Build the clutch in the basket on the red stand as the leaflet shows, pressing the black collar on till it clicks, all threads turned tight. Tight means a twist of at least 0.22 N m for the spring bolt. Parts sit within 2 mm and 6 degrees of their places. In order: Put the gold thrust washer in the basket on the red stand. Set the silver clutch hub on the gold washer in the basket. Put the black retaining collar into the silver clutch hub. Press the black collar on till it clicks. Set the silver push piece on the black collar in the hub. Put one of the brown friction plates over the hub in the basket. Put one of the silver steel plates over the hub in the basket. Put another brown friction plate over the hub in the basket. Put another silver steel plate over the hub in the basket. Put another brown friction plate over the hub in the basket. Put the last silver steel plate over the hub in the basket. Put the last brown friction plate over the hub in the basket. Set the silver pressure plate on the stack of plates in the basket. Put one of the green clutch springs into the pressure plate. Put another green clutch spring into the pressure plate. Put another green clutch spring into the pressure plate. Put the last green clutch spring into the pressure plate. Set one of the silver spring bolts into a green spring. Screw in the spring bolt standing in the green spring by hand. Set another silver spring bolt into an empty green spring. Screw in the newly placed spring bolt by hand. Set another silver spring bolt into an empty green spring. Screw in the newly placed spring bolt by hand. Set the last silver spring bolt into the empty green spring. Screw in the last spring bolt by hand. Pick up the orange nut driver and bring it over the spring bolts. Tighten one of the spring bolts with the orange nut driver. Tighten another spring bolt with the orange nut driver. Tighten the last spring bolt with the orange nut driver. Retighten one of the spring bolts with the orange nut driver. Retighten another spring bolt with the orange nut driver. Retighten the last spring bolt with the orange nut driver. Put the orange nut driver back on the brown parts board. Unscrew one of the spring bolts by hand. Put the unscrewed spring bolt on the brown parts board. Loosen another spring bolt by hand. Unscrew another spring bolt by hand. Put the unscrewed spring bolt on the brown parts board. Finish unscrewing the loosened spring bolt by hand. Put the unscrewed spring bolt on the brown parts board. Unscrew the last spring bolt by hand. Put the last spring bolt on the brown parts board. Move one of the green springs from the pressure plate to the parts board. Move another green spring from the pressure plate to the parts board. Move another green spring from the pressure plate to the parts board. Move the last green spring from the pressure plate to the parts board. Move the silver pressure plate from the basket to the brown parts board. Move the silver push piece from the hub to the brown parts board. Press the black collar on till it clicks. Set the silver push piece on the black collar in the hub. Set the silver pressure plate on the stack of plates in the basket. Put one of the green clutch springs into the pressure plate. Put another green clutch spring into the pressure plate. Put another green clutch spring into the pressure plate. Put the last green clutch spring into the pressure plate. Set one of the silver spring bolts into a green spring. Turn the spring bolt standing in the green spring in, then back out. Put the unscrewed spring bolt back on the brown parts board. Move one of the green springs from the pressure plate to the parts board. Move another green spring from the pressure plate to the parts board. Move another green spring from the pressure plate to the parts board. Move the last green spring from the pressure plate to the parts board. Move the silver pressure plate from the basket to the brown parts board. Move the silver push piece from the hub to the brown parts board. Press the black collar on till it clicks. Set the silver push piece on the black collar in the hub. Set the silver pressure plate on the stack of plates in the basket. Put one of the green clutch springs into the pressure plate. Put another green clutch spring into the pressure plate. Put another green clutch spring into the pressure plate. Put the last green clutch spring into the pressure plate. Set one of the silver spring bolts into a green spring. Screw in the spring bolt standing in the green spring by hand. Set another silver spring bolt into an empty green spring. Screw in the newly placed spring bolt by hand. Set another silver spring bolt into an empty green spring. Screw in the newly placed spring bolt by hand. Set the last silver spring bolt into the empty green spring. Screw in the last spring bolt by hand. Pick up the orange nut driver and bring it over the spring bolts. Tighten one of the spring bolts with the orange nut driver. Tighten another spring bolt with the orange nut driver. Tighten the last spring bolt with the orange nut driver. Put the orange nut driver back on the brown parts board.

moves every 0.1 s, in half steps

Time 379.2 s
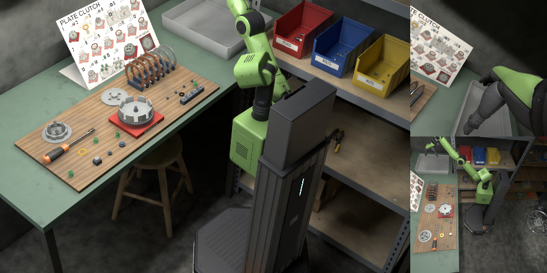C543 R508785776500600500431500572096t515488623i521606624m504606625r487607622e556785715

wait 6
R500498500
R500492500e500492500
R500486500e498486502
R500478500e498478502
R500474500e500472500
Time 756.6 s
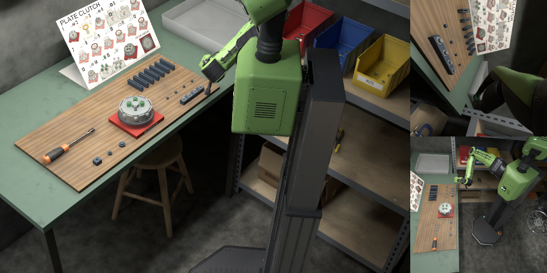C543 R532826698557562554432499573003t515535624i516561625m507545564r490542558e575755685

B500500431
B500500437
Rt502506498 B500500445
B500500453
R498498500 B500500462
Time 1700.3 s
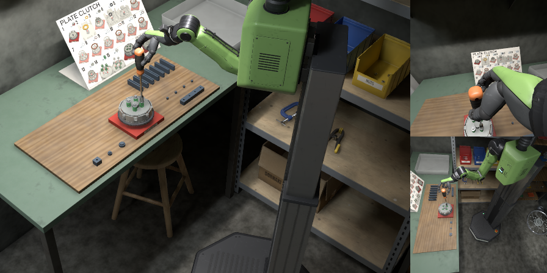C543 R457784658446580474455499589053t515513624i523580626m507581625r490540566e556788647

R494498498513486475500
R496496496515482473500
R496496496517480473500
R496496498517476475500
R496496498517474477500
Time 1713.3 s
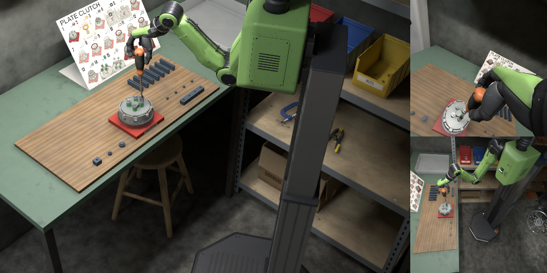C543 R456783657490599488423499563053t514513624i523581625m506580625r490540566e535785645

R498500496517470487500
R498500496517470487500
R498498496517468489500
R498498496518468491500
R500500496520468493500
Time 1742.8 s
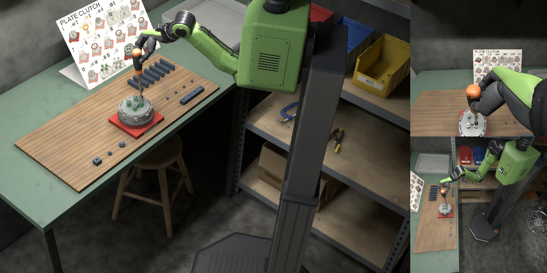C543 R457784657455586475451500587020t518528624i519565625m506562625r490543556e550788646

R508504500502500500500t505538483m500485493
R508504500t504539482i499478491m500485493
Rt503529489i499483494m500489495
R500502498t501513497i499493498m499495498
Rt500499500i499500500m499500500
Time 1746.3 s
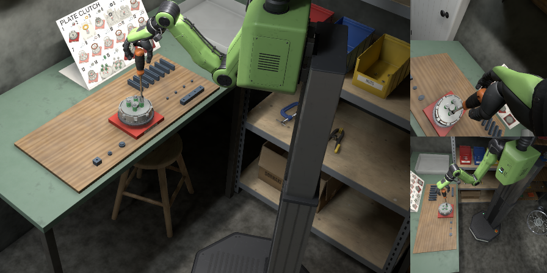C543 R456784656502600508405499532051t515514624i523580625m506580625r490540566e532785642

R500500496516474495500
R500500496516474497500
R500500496518474497500
R502502496518474497500
R502500496518474499500
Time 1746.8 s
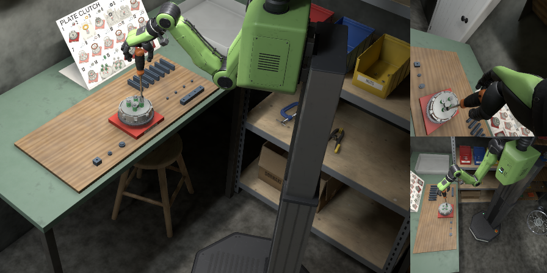C543 R457784656501597523400499509051t515514624i523580625m506580625r490540566e533786640

R502502496518474499500
R502500496518474501500
R502502496518474501500
R502502496520476503500
R502502496520476503500
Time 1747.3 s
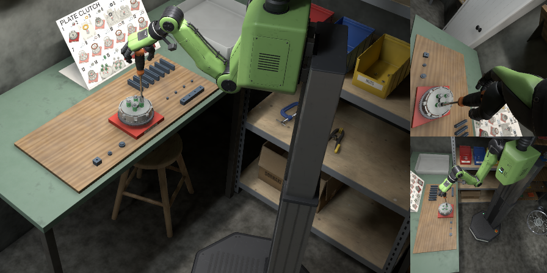C543 R457784656493592539401499485051t515514624i523580625m506580625r490540566e536787637

R502502496520476505500
R502500496520478505500
R504502498516484503500
R502500498510488503500
R500500498506494502500
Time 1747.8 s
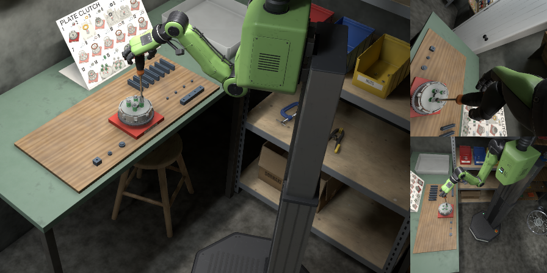C543 R457784656483585550405499469051t515514624i523580625m506580625r490540566e541789634

hold
R500500500
hold
hold
hold
hold
R500500502
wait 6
Rt500505500i500495500m500495500
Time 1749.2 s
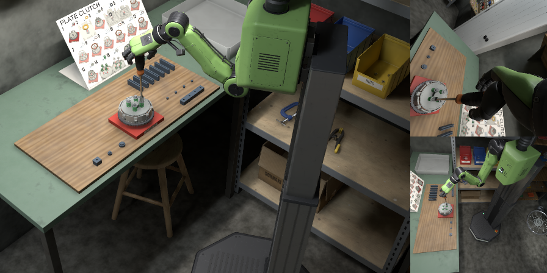C543 R457784656482584551405500468051t515514624i523580625m506580625r490540566e541789634

hold
Rt500505500i500495500m500495500
Rt499504500i500496500m500495500
Rt499504500i500496500m500495500
Rt500504500i500496500m500495500
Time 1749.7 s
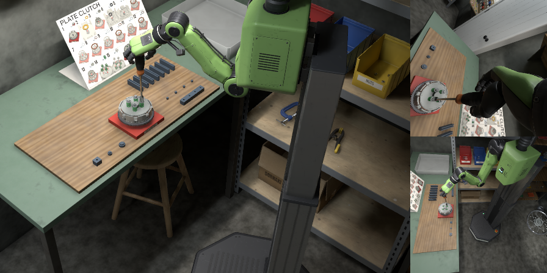C543 R457784656482584551405500468036t515521625i523572625m506572625r490540566e541789634

Rt500504500i500496500m500495500
Rt500505500i500496500m500495500
Rt500505500i500496500m500495500
Rt500500499i500496500m500500499
Rt500502499i501500500m500498499
Rt501516496i499495498m500493497r500500499
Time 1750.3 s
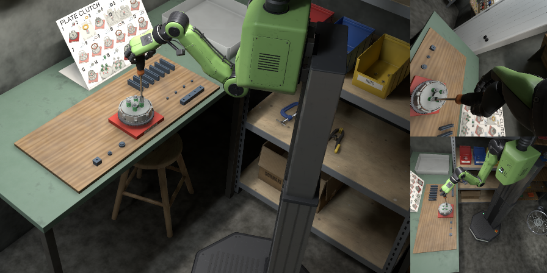C543 R457784656482584551405500468029t515523624i524567625m506568625r490540566e541789634

Rt503530491i498489496m500486495r500500497
Rt504538485i498483494m499482492
Rt504536486r500500497
Ri498482495r500500497
hold
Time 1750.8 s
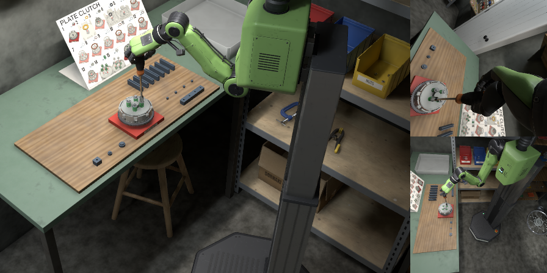C543 R457784656482584551405500468025t515527624i524567625m505567625r490540562e541789634

Rr500500497
hold
R500500500498502500500i497482494r500501497
R500500502496504500500
R498498502492510498500
R498498502488514497500r500501498
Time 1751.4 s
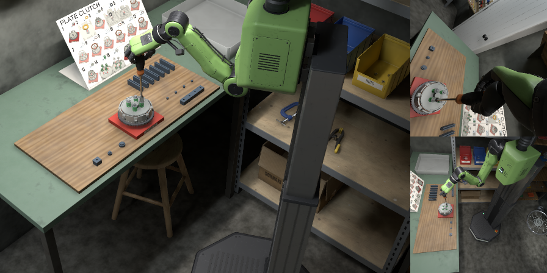C543 R457784656485586549404499471025t515527624i523567625m505566625r490541557e540789635

R496498502486516497500
R496498502484518497500
R498498502484518497500
R498498502484518497500
R498498502486518499500
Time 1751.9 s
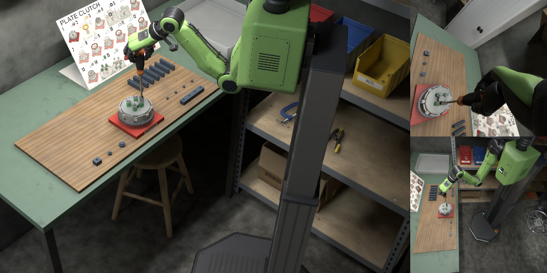C543 R457784656494592538401499486025t515527624i523567625m505566625r490542556e536787637

R498498500486518499500
R498498500486520499500
R498498500484520499500
R498498500486520501500
R498498500486520501500t504535485m501484494r500501500
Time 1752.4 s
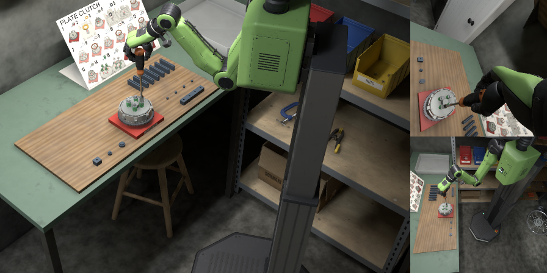C543 R457784657501596527400500504025t514527624i523567625m505566624r490542556e533786640

R498498500486520503500
R498498500486520503500
R498500498488518503500
R498500498490514501500
R500500498494508500500
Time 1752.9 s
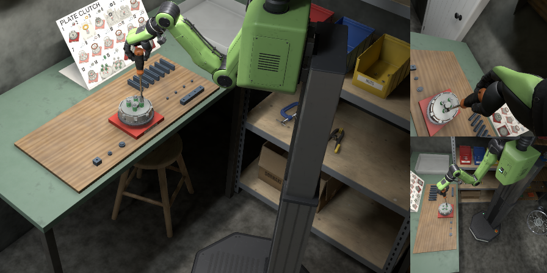C543 R456784657502599517402499519025t514527624i523566625m507566624r490543556e532785641

R500500496496504500500
R500500496
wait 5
R498500494
Rt506535485
hold
